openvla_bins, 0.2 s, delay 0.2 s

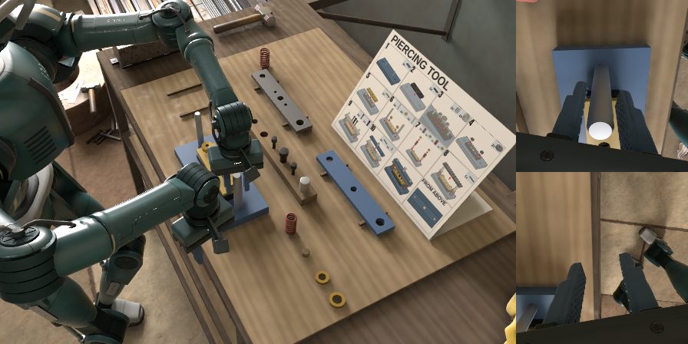R -100 157 1076, 1 65 76, -76 50 -41, 35. L -46 32 1214, 1 64 76, -98 17 -13, 30. Base. Camera 1065, -1 -65 -76

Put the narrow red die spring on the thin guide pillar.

128 128 128 128 128 128 81 127 119 117 128 128 128 62 128 128 128
